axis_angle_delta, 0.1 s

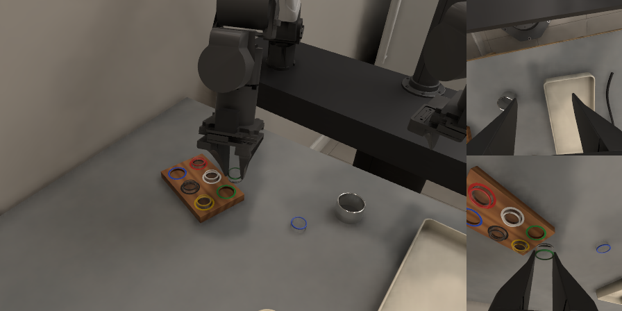R 429 -141 65, 35 16 -92, -39 92 1, 24. L 268 133 141, 4 -1 -100, 4 100 -1, 75. Camera 790 143 480, -60 -48 -64, -63 78 1

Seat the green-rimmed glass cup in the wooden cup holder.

right position: 0.7 -1.0 -1.0; rotation: -0.33 0.80 -0.49 3.4; gripper: 2.2
left position: 0.0 0.0 0.0; rotation: 0.60 -0.17 -0.78 0.2
